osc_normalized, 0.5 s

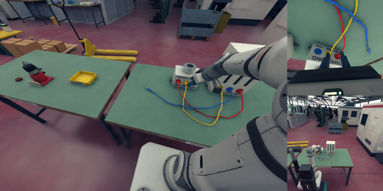R 504 -7 903, 39 25 -88, -56 83 -1, 32. Base. Camera -2 170 1308, 63 17 -76, 26 -97 0

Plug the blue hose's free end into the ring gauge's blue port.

[-0.036, 0.720, -0.089, -0.002, 0.000, 0.392, 0.42, 0.000, 0.000, 0.000]
